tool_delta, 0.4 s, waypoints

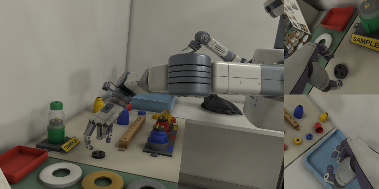R 230 137 1354, -1 100 0, -100 -1 -6, 10, tips 17 29 106, 18 65 108, 7 44 74, -10 40 66, -21 40 59. L -114 341 746, -1 100 0, 67 1 74, 62, tips 15 -8 124, 23 -86 126, 6 -85 125, -10 -40 66, -22 -39 59. Camera 1171, 2 21 98, 100 -9 0

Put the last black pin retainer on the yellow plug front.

R500500500t500500500i500500500m500500499r500500500l499500500 L500499502500500499495t500495500i500504500m500505500r500500500l500499499
